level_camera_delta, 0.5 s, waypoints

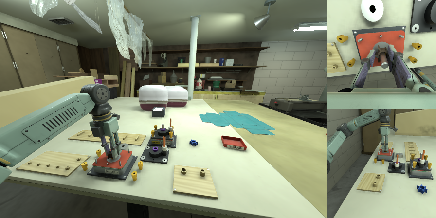R -216 300 391, 8 100 4, 97 -7 -22, 32. Base. Camera 371, 0 28 96, 100 0 0

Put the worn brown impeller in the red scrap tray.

R500497500500500500493 B500500500
